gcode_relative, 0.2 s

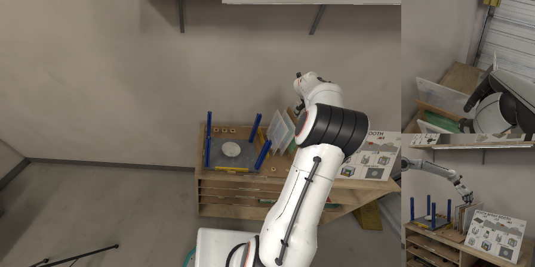R 765 -362 296, 37 4 -93, -2 -100 -5, 5, tips 21 47 177, 22 85 178, 9 62 105, -14 57 93, -30 56 84. Base. Camera 24 162 821, 72 6 -70, 8 -100 0

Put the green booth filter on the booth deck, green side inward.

G91 G1 X-0.4 Y-4.0 Z0.1 A-0.3 B0.4 C-1.6 S5.3
